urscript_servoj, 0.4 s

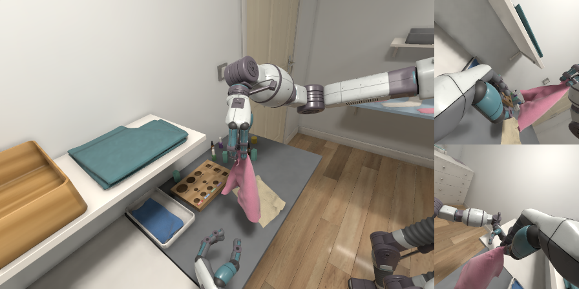R joints 89 17 -49 88 91 -76 -31, 721 141 390, -1 26 -97, -1 97 26, 0, tips 17 49 153, 30 59 154, 5 62 155. L joints 47 16 21 75 92 -91 10, 735 299 191, -23 -97 -8, -97 23 0, 32, tips 21 -32 153, 30 -84 154, 6 -84 154. Torso joints 483. Base. Camera 625 607 755, 28 -78 -57, -96 -28 -9
servoj([1.5586, 0.3030, -0.8515, 1.5341, 1.5950, -1.3270, -0.5427]) # right
rq_move(255) # right
set_thumb([0.017, 0.049, 0.153]) # right
set_index([0.030, 0.059, 0.154]) # right
set_middle([0.005, 0.062, 0.155]) # right
servoj([0.8131, 0.2808, 0.3668, 1.3004, 1.6050, -1.5954, 0.1702]) # left
rq_move(187) # left
set_thumb([0.021, -0.032, 0.153]) # left
set_index([0.030, -0.084, 0.154]) # left
set_middle([0.006, -0.084, 0.154]) # left
set_torso([0.483])
set_base([0.000, 0.000, 0.0000])

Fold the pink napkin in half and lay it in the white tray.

servoj([1.5860, 0.2604, -0.8566, 1.4366, 1.7109, -1.4259, -0.7276]) # right
set_thumb([0.023, 0.068, 0.148]) # right
set_index([0.029, 0.049, 0.149]) # right
set_middle([0.006, 0.055, 0.152]) # right
servoj([0.8045, 0.2781, 0.3721, 1.3079, 1.6116, -1.5970, 0.1752]) # left
set_base([0.000, 0.000, 0.0001])
